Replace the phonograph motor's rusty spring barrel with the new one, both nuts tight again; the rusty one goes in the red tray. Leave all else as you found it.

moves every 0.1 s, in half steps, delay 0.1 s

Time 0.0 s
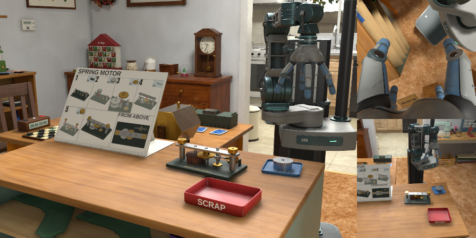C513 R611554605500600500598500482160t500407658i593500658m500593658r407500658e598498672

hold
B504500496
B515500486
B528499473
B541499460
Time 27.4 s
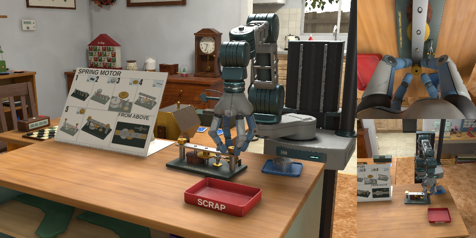C513 R539583526500600500599500515038t500472657i528500657m500529657r472500657e569501590

R500500500502614500500
R500500500500614500500
R500500500500614500500
R500500500500616500500
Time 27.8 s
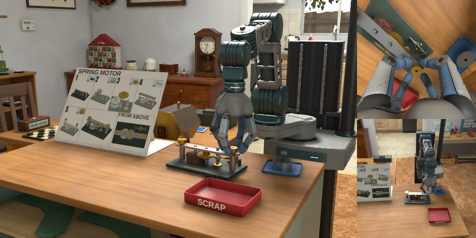C513 R539582526500600500577500437037t500472657i528500657m500528657r472500657e571500589

R500500500500616500500
R500500500500614500500
R500500500500614500500
R500500500500614500500
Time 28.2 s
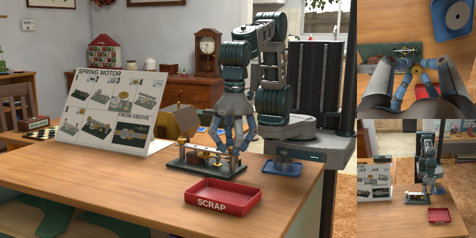C513 R539582526500600500505500400037t500472657i528500657m500528657r472500657e574500587

R500500500500614500500
R500500500500614500500
R500500500500614500500
R500500500500614500500
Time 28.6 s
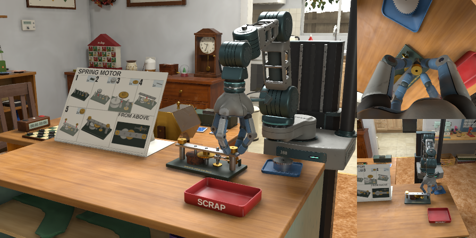C513 R539583526500600500429500429037t500472657i528500657m500528657r472500657e577499585

R500500500500614500500
R500500500500614500500
R500500500500614500500
R500498500500614500500
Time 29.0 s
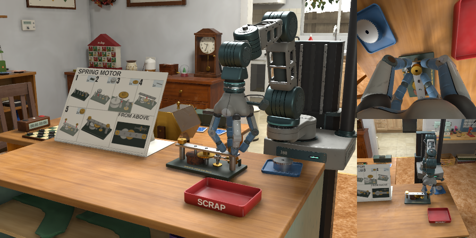C513 R539583526500600500400500505037t500472657i528500657m500528657r472500657e580499582

R500500500500614500500
R500500500500614502500e509500496
R500500500500614502500
R500500500500614500500t500505500i496500500m500496500r504500500
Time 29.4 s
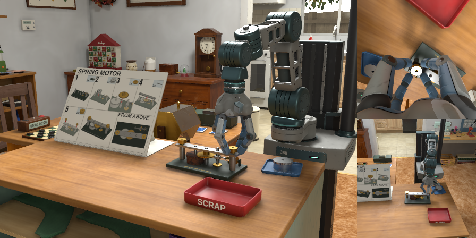C513 R539583526500600500436500577037t500472657i528500657m500528657r472500657e583500580

R500500500500612500500
R500500500500588500500t500505500i496500500m500496500
R500498500500546500500t500505500i496500500m500496500r504500500
R500498500500490500500t500505500i496500500m500496500
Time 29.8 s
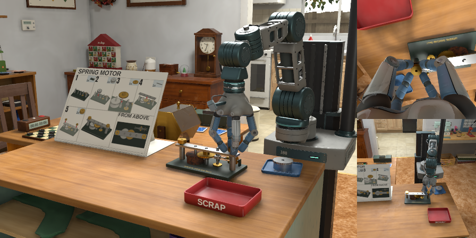C513 R539583526500600500501500600028t500477657i524500657m500524657r476500657e585500579

R500500500500432502500t500500499i496500500m500496500r504500500
R500500500500398500500t500501499i499500500m500499500r499500500
R500500500500386500500t500506497i494500497m500493497r506500497
R500500500500384500500t500511496i487500493m500487493r512500494
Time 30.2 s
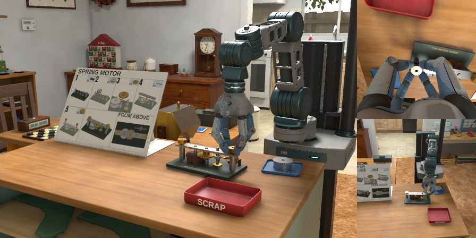C513 R539582526500600500453500588024t500478657i522500658m500522658r478500657e584500580

R500500502500384500500t500513495i482500491m500482491r517500492
R500498502500386500500i484500492
R500498502500386500500
R500498502500386500500
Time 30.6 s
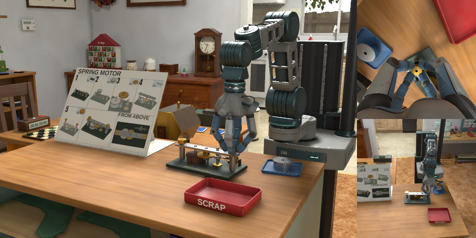C513 R539583526500600500403500524021t500481657i520500656m500520657r480500656e582499582

R500498500500386500500
R500498500500386500500
R500498500500386500500
R498498500500386500500
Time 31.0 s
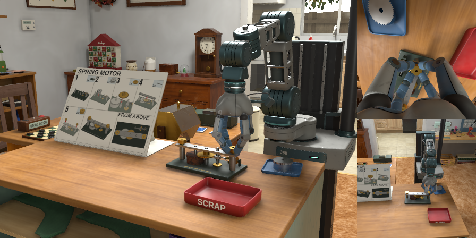C513 R539583526500600500417500444021t500481657i520500656m500520657r480500656e579499584

R498498500500384500500
R500498500500384500500
R500498500500386500500
R500498500500386500500
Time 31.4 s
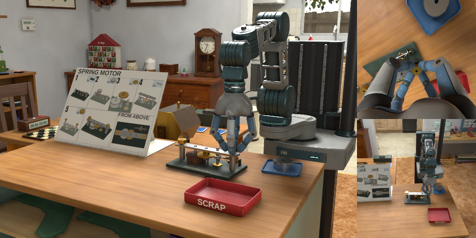C513 R539582526500600500486500401021t500481657i520500656m500520657r480500656e575499586

R500498500500386500500
R500498500500386500500
R500498500500386500500
R500498500500384500500
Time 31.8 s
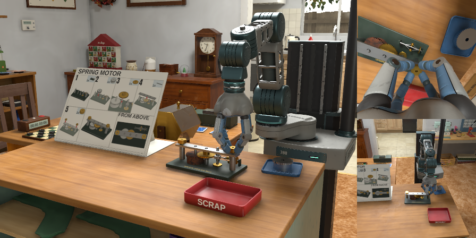C513 R539582527500600500563500423021t500481657i520500656m500520657r480500656e572500588

R500498500500384500500
R500498500500386500500
R500498500498386500500
R500498500498386500500t500506497i492501496m500491496r508501496
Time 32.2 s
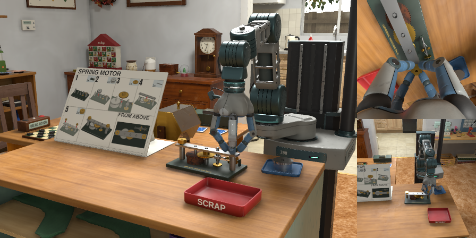C513 R539582526500600501600500495021t500481657i520500656m500520657r480500656e570500589

R500498500500386500500t500499500i499500500m500499500r499500500
R500498500500410500500t500498500i502500500m500502500r498500500
R500500500500454500500t500496500i504500500m500504500r496500500
Rt500493500i506500500m500506500r494500500
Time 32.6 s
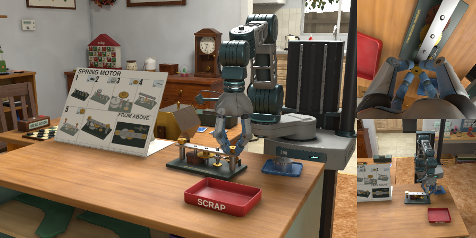C513 R539582526500600500579500561025t500478657i522500657m500522657r477500657e568501590

Ri506500500m500506500r494500500
Rm500503500r497500500
R500500500500508500500r499500501
R502500500500546500500
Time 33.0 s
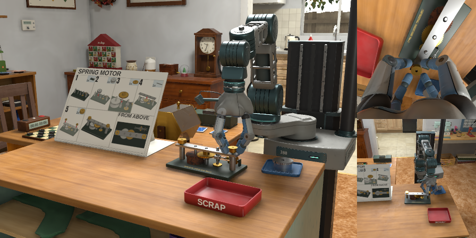C513 R539582526500600500578500562037t500472657i528500657m500528657r472500657e568501590

R502500500500586500500
R500500500500608500500
R500500500500612500500
R500500500500612500500
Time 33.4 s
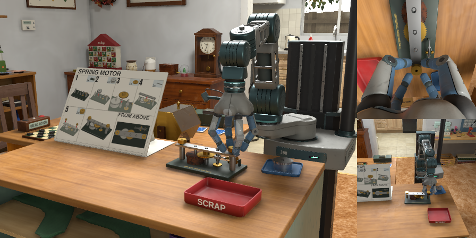C513 R539582526500600500600500505037t500472657i528500657m500528657r472500658e569501590

R500500500500612500500
R500498500500612500500
R500500500500614500500
R500500500500614500500
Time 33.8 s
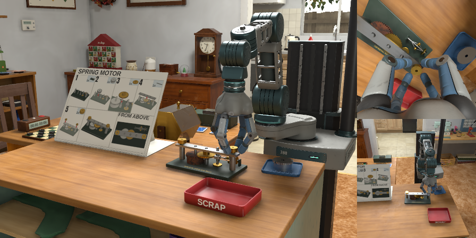C513 R539582526500600500572500431037t500472657i528500657m500528657r472500658e572500589

R500500500500612500500e505498495
R500500500500612500500
R500500502500612500500
R500500500500612498500
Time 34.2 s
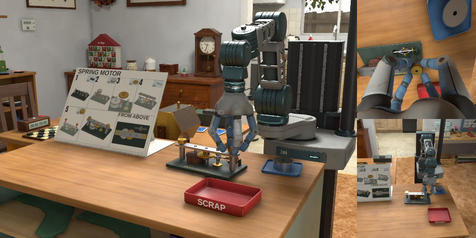C513 R539582527500600500498500400037t500472657i528500657m500528657r472500658e574499587

R500500500500612498500
R498500500500612500500
R500500500500612500500
R502500500500612500500
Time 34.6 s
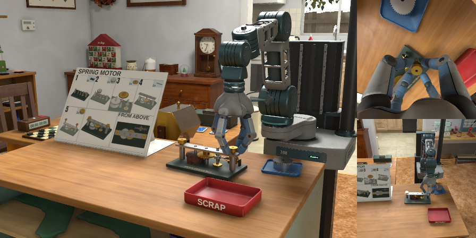C513 R539582526500600500426500433037t500472657i528500657m500528657r472500658e577499585

R500500500500612500500
R500500500500612500500
R500500500500612500500
R500500500500612500500
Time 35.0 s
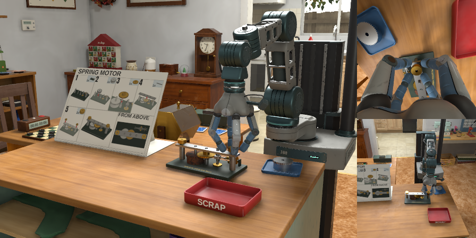C513 R539582526500600500400500508037t500472657i528500657m500528657r472500658e580499583

R500500500500612500500
R500500500500612500500
R500500500500612500500t500505500i496500501m500495500r505500500
R500498500500610500500
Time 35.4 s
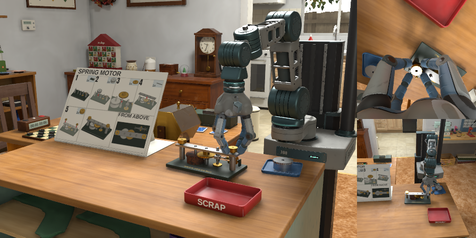C513 R539583526501600500438500578037t500472657i528500657m500528657r472500658e583499581

R500498500500602500500t500505500i496500500m500495500r505500500
R500500500500566502500t500505500i495500500m500495500r505500500
R500500500502528502500t500505500i494500500m500495500r505500500
R500500500502504500500t500499500m500499500r501500500
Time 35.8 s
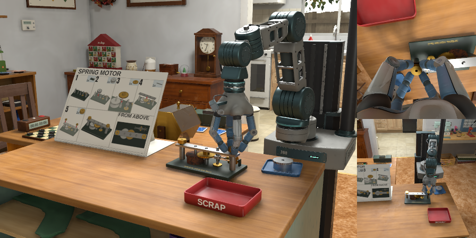C513 R539582526500600500493500600025t500478658i523500658m500522658r478500658e585500579

R500500500500490500500t500504498i494500497m500494497r507500497
R500500500500454500500t500512494i483500491m500482491r518500491
R500500500500416500500t500519490i474500484m500473484r528500484
R500500500500398500500t500520489i471500482m500471482r530500482
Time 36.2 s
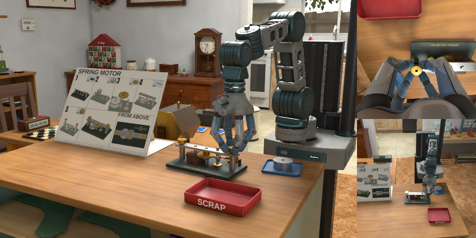C513 R539582526500600500472500596023t500479657i521500657m500521657r479500658e585500579

R500498500500394500500
R500498500500394500500m500472483
R500498500500394500500
R500498500500394500500
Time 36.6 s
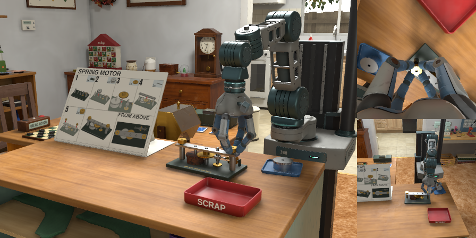C513 R539583526500600500413500550021t500480657i520500657m500520657r480500657e583499581

R500498500500396498500
R500498500500396498500
R500498500500394500500
R500498500500394500500
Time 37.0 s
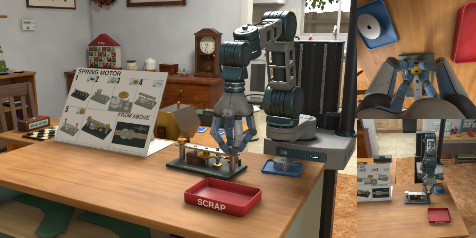C513 R539582526500600500403500476021t500480656i520500657m500520657r480500657e580499583

R500498500500394500500
R500498500500394500500e480502514
R500498500500394500500
R500498500500396498500
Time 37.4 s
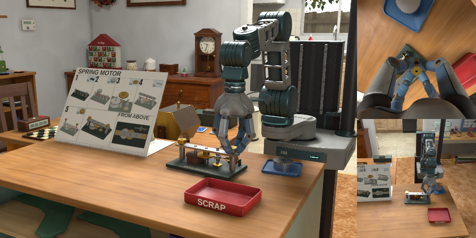C513 R539582526499600500447500415021t500480656i520500657m500520657r480500657e577499585

R500498500500396498500
R500498500500394500500
R500498500500394500500
R500498500500394500500
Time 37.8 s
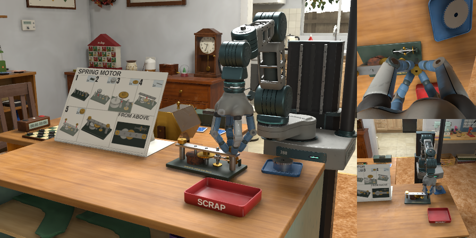C513 R539582526500600500521500402021t500480656i520500657m500520657r480500657e574500587

R500498500500394500500
R500498500500396500500
R500498500500396500500
R500498500500394500500
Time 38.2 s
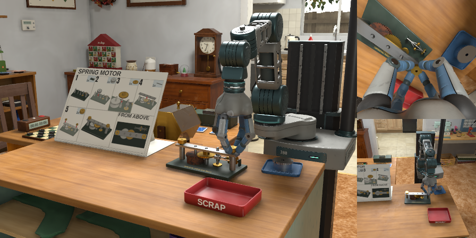C513 R539582526500600500583500444021t500480656i520500657m500520657r480500657e571500588

R500496500500394500500
R502498502500398500500
R500498502500402500500
R500496500500404500500
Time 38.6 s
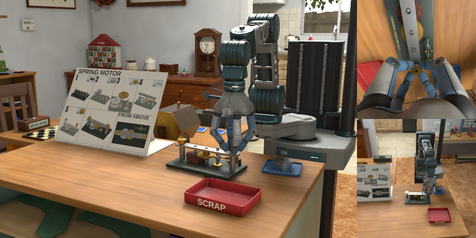C513 R539582526500600500599500516021t500480656i520500657m500520657r480500657e569501590

R500496500500412500500t500518491r529500482
R500498500500444500500
R500498500498478500500
hold
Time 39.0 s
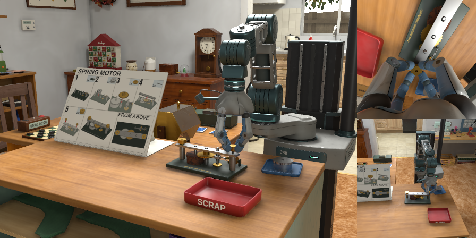C513 R539581526500600500578500563021t500480656i520500657m500520657r480500657e568501590

hold
hold
R500484500
R500466500500502500500
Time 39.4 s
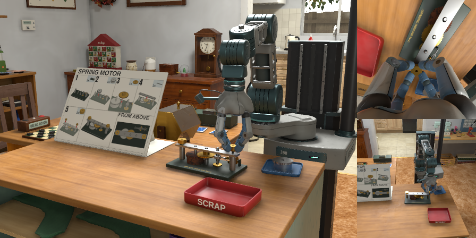C513 R539581526500600500578500563021t500480656i520500657m500520657r480500657e568501591

R498458500500506500500
R491462496500516500500
R470476489502538500500
R445492479502562500500
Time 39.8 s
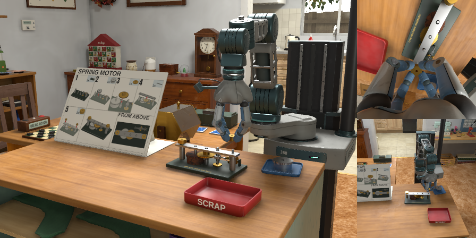C513 R537573526500600499583500556021t500480656i520500657m500520657r480500657e568501592

R426508473500582500500
R416518471500592500500
R416526471500596500500
R419534469500598502500
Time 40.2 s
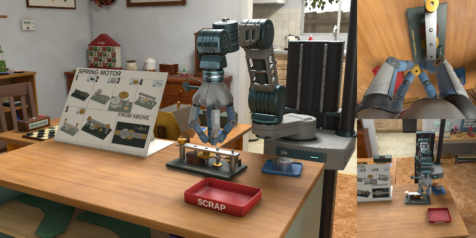C513 R522575520501600501600499499021t500480656i520500657m500520657r480500657e562505582

R422546472500598502500
R428554475500598502500
R441564478498594502500
R456570484498588502500
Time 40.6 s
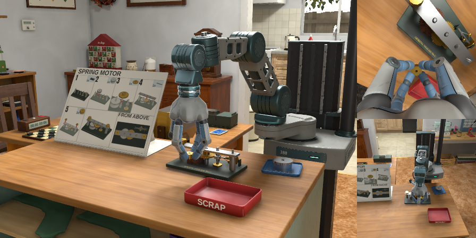C513 R506585515501600501575500434021t500480656i520500657m500520657r480500657e553515571

R476562490500572502500
R489550493500554502500
R498534498500532502500
R500522500500516500500t500513494i478500488m499478488r523500487
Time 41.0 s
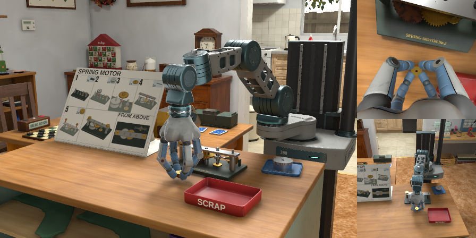C513 R501597513500600500536500407021t500480656i520500657m500520657r480500657e549521566

R500510500t500505498i492500496m500492496r508500496
Rt500499500i501500500m500501500r499500500
Rt500497500i503500500m500503500r497500500
Rt500496500i504500500m500504500r496500500
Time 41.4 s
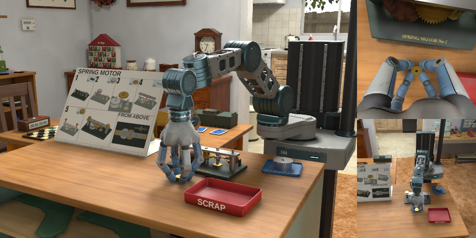C513 R501599513500600500532500405025t500478657i522500657m500522657r478500658e548521566

hold
Rr497500500
hold
Ri501500500m500501500r498500500
Rt500499500i501500500m500502500r498500500
Rt500498500i501500500
Ri501500500
Ri501500500
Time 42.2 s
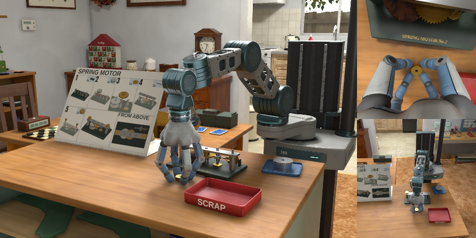C513 R501599513500600500532500405035t500473657i527500657m500527657r473500657e549521566

hold
R500490500500504500500t500497500i503500500m500503500r497500500
R500472500500512500500
R500458502500536500500
R501452506500570500500
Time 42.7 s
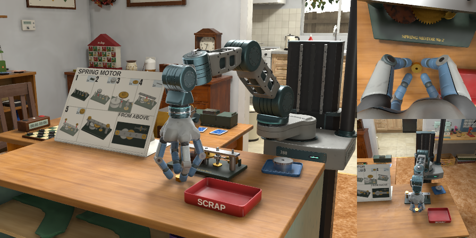C513 R501596513500600500525500403040t500470657i529500657m500529657r471500657e549521566

R499452512500596500500
R500452518500604500500
R501456525500604500500
R502460529500604500500
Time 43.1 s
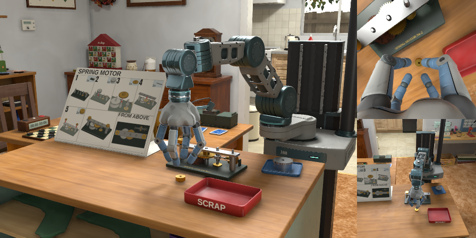C513 R501585516500600500459500409041t500470657i530500657m500530657r470500657e551518567

R502464535500604500500
R501468539500604500500
R501472541500604500500
R500476543500604498500
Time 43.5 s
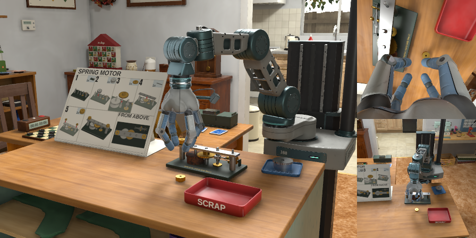C513 R501578523499600500407499462041t500470657i530500657m500530657r470500657e555513571

R502478546500604498500
R502480548500604500500
R503482548500602500500
R502484548500604500500
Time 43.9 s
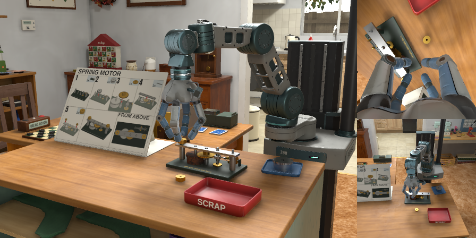C513 R502574533500600500407500536041t500470657i530500657m500530657r470500657e559508575

R501488549500604498500
R501490549500604498500
R501494549500604500500
R501500549502604500500
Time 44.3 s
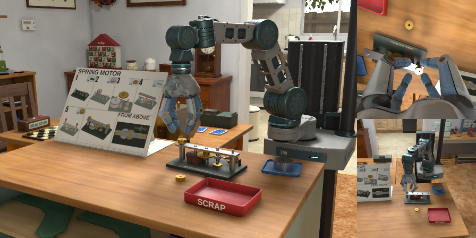C513 R502571543500600499457500590041t500470657i530500657m500530657r470500657e564505580

R501506539502586500500
R501516525500560500500
R502518511500532500500
R501510504500514500500
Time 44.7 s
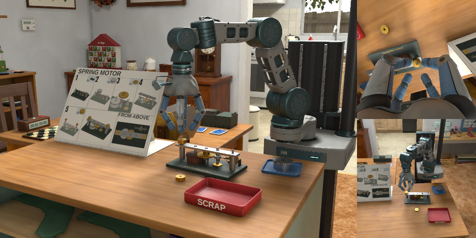C513 R502573551500600500511500599041t500470657i530500657m500530657r470500657e567504582

R500504500
hold
hold
hold
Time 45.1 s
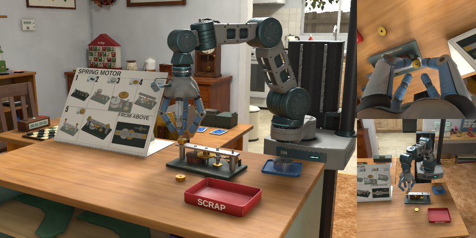C513 R502574551500600500514500599041t500470657i530500657m500530657r470500657e567504582

hold
hold
R500516500
R500532500
R500538498
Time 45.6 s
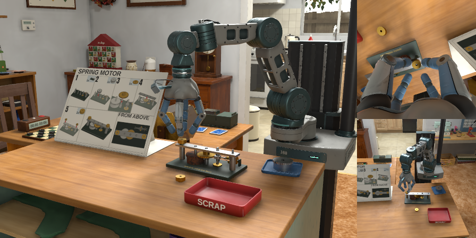C513 R502576551500600500514500599041t500470657i530500657m500530657r470500657e567504582

R500534498t500504500i495500500m500495500r505500500
R502522500
R500512502t500504500i495500500r505500500
Rt500504500i495500500m500495500r505500500
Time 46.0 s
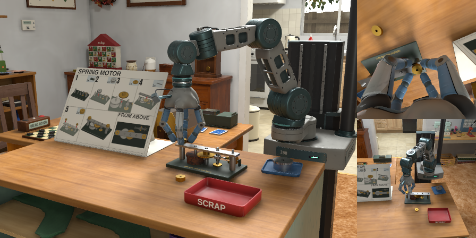C513 R502582550500600500514500599034t500473657i526500657m500526657r474500658e567505581

Rt500504500i495500500m500495500r505500500
Rt500504500i495500500m500495500r505500500
Rt500504500i495500500m500495500r505500500
Rt500504500i500500499m500501500r505500500
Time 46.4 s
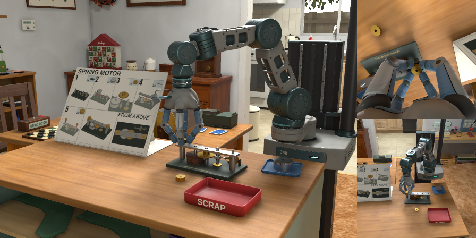C513 R502583551500600500514500599025t500478657i522500658m500522658r479500658e567505581

Rt500502500i500500499m500501499r500500499
Rt500506497i487500494m500488494r512500494
Rt500511494i477500489m500477489r520500489
Rt500512493i476500488m500477489r522500488
R500498500500476500500t500513493i476500487r523500487
R500498500500432500500i476500487m500477488r524500487
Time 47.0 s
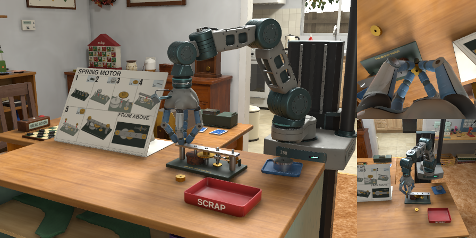C513 R502583551500600500514500599020t500481656i520500657m500520657r481500657e567505581

R500498502500400500500t500514493i475500486m500476487r524500486
R500498502500390500500t500516492i472500484m500473485r527500484
R500498500500390500500t500518490i470500481m500471482r530500481
R500498500500390500500i468500480m500469481r532500480
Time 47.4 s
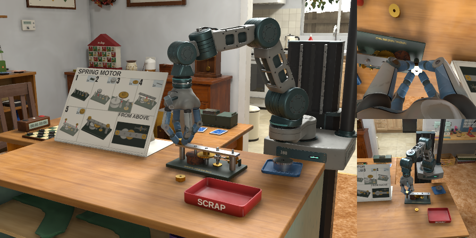C513 R502583551500600500454500589020t500481656i520500657m500520657r481500657e566504583

R500498500500390500500
R500498500500388500500t500519490
R500498500500388500500
R500498500500390500500
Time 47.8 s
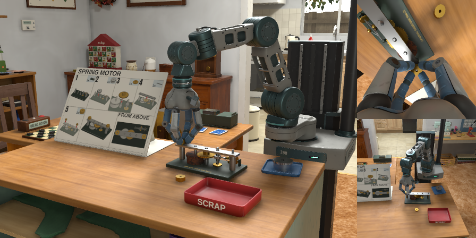C513 R502583551500600500404500529019t500481656i519500657m500519657r481500657e565503585

R500498500500390498500
R500498500502390498500
R500498500500390500500
R500498500500390500500
